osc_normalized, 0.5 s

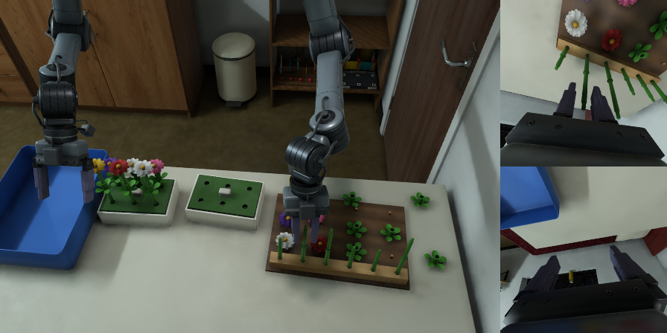R 450 -219 1042, 57 0 -82, 0 100 0, 94. L 434 312 926, 34 4 -94, -14 99 0, 30. Base. Camera 964 294 1787, -64 -12 -76, -12 99 -5

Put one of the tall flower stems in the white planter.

[0.000, 0.000, 0.000, 0.000, 0.000, 0.000, -1.00, -0.002, 0.003, 0.002, 0.000, 0.000, 0.000, 0.85, 0.000, 0.000, 0.000]
